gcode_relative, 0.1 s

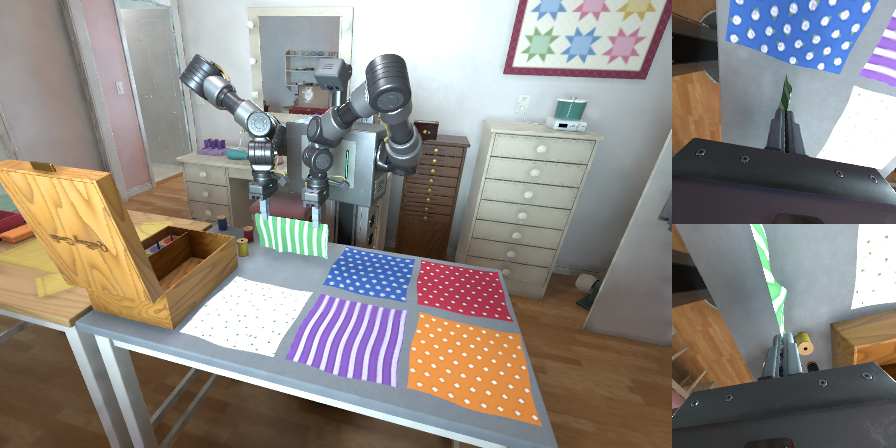R 372 -102 145, 0 0 -100, 99 17 0, 2. L 341 72 144, 0 0 -100, 99 17 0, 2. Base. Camera 1183 531 590, -82 -38 -42, -44 90 3

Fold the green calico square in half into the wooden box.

T1 G91 G1 X0.1 Y-0.9 Z10.1 A0.0 B0.0 C0.0 S0.0
T2 G91 G1 X0.0 Y0.1 Z10.8 A0.0 B0.0 C0.0 S0.0
